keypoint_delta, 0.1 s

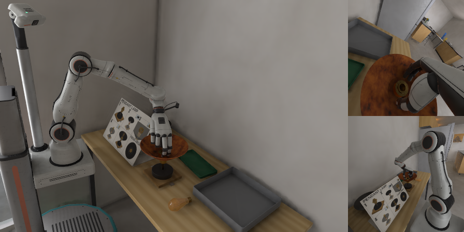R -1 729 1148, -1 100 0, 25 0 -97, 70, tips 21 20 177, 34 112 178, 9 112 178, -14 57 94, -30 55 84. Camera 905, 3 42 91, 100 -8 0

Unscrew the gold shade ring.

R500512500498499505501500496i500500500r500500500l500500500
